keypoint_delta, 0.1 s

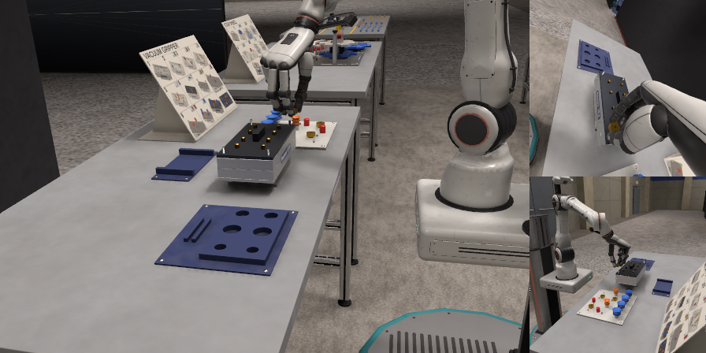R 58 328 1310, 1 100 1, -73 1 -69, 16, tips 20 47 177, 34 84 178, 9 85 178, -14 60 80, -31 59 72. Base. Camera 468, -1 37 93, 100 4 0

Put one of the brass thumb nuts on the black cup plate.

R481495452487500486511499506t502513497i498492497m500494498r500501500l501500500 B500500500
